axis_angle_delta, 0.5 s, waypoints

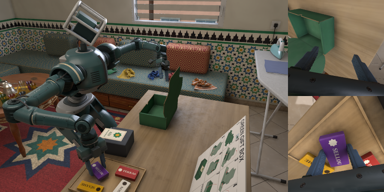R 397 -510 32, 19 -10 -98, 45 89 0, 50. L 454 243 143, 30 -57 -76, 21 82 -53, 80. Base. Camera 837 -1051 725, -34 82 -47, 93 37 -2

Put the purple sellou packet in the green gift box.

right position: 0.0 3.3 6.8; rotation: 0.20 -0.14 0.97 2.1; gripper: 4.7
left position: 0.0 0.0 0.0
base: 0.0 0.0 0.0
